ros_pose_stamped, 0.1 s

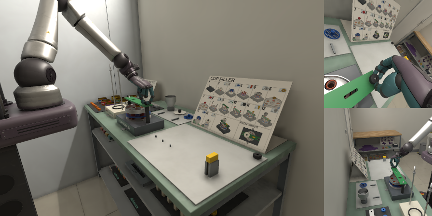R 494 -30 167, 0 -1 -100, 42 -91 1, 14, tips 8 33 123, 24 64 125, 6 60 123, -10 42 56, -22 42 51. Base. Camera -36 -737 382, 64 71 -28, 73 -68 -5
pose: {position: {x: 0.4936, y: -0.0301, z: 0.1668}, orientation: {x: 0.976, y: 0.217, z: 0.000, w: 0.004}}
gripper: {position: 0.0136}
thumb: {thumb_x: 0.0082, thumb_y: 0.0330, thumb_z: 0.1228}
index: {index_x: 0.0245, index_y: 0.0638, index_z: 0.1253}
middle: {middle_x: 0.0063, middle_y: 0.0595, middle_z: 0.1231}
ring: {ring_x: -0.0101, ring_y: 0.0424, ring_z: 0.0559}
little: {little_x: -0.0218, little_y: 0.0417, little_z: 0.0508}
base: {forward: 0.0000, left: 0.0000, turn_left: 0.000}

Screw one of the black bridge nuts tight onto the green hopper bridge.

pose: {position: {x: 0.4975, y: -0.0266, z: 0.1683}, orientation: {x: 0.977, y: 0.213, z: 0.003, w: 0.000}}
gripper: {position: 0.0006}
thumb: {thumb_x: 0.0266, thumb_y: 0.0647, thumb_z: 0.1079}
index: {index_x: 0.0205, index_y: 0.0443, index_z: 0.1182}
middle: {middle_x: 0.0054, middle_y: 0.0498, middle_z: 0.1183}
ring: {ring_x: -0.0103, ring_y: 0.0427, ring_z: 0.0557}
little: {little_x: -0.0211, little_y: 0.0409, little_z: 0.0514}
base: {forward: 0.0001, left: 0.0000, turn_left: 0.000}
